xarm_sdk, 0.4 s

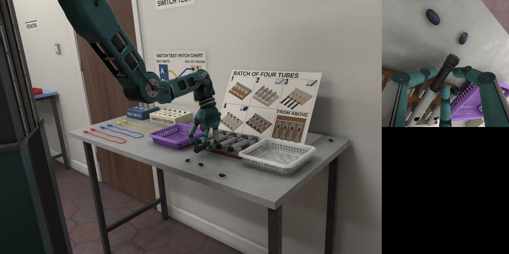R 423 277 45, -18 25 -95, -54 78 31, 35, tips 0 -28 152, 21 12 151, -21 12 151. Base. Camera 182 -819 458, 17 94 -29, 98 -20 -8
arm.set_servo_cartesian([423.3, 277.2, 44.6, 162.0, -0.1, -145.3])
arm.set_gripper_position(200)
arm.move_thumb(0.0, -28.1, 151.9)
arm.move_index(21.4, 12.4, 151.4)
arm.move_middle(-21.0, 12.1, 151.2)
base.move(0.0, 0.0, 0.0)

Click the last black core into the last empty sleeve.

arm.set_servo_cartesian([423.3, 276.9, 44.4, 162.0, -0.1, -145.3])
arm.set_gripper_position(251)
arm.move_thumb(0.0, -30.5, 152.0)
arm.move_index(25.2, 14.4, 152.3)
arm.move_middle(-25.7, 15.3, 152.0)
base.move(0.1, 0.0, 0.0)
